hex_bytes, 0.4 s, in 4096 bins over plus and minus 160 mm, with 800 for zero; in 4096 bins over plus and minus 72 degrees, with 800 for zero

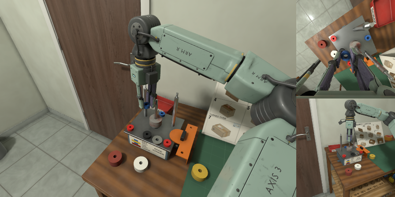R -8 315 419, 0 100 0, 85 0 53, 26. Base. Head 22 35. Camera 544, 0 58 82, 100 0 0

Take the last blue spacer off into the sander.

819656C457FD8075A8CEF800800800800800
